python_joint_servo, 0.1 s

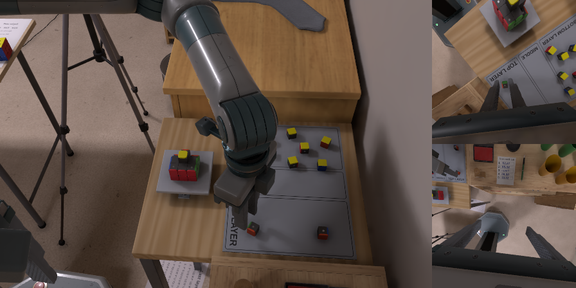R joints 100 36 -78 131 -72 98 -83, 422 -132 1196, 0 0 -100, 0 -100 0, 128. L joints 70 38 -85 99 -107 85 39, 603 198 910, 0 0 -100, 38 93 0, 26. Torso joints 814. Base. Camera 648 -196 1603, -14 62 -77, 98 17 -5
right.servo_j([1.752, 0.628, -1.364, 2.290, -1.254, 1.706, -1.442])
right.gripper.move(0.128)
left.servo_j([1.220, 0.657, -1.480, 1.720, -1.864, 1.485, 0.673])
left.gripper.move(0.026)
torso.move(0.814)
base.move(0.000, 0.000, 0.000)

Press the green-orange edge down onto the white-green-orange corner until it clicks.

left.servo_j([1.213, 0.656, -1.483, 1.715, -1.871, 1.477, 0.672])
